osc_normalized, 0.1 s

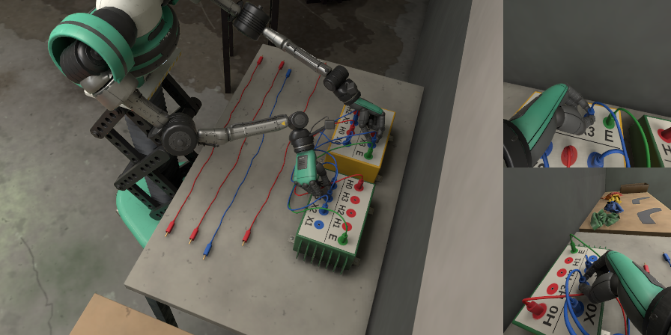R 641 -145 126, 67 -4 -75, -4 -100 2, 0, tips 17 36 123, 16 57 125, 7 45 63, -10 43 56, -22 41 51. L 722 99 124, 32 -58 -75, -89 -46 -2, 0, tips 17 -37 123, 16 -59 125, 7 -45 63, -11 -43 56, -22 -42 51. Base. Camera 666 -858 1209, -19 54 -82, 94 35 1

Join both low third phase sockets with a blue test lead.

[0.002, -0.002, 0.031, 0.000, 0.000, 0.000, 1.00, 0.000, 0.000, 0.000, 0.000, 0.000, 0.000, 0.000, 0.000, 0.000, 0.000, 0.000, 0.000, 0.000, 0.000, 0.000, 0.004, 0.002, 0.030, 0.000, 0.000, 0.000, 0.99, 0.000, 0.000, 0.000, 0.000, 0.000, 0.000, 0.000, 0.000, 0.000, 0.000, 0.000, 0.000, 0.000, 0.000, 0.000, 0.000, 0.000, 0.000]
